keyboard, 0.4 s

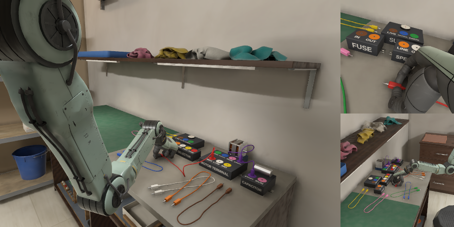R -28 469 952, -24 92 32, 81 0 59, 0, tips 23 41 128, 25 67 131, 8 53 78, -13 49 71. Base. Camera 468, 1 25 97, 100 -3 0

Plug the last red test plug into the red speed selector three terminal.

> d33 r57 k9 q6 l16 middle 0 1 -1 ring 0 2 -2
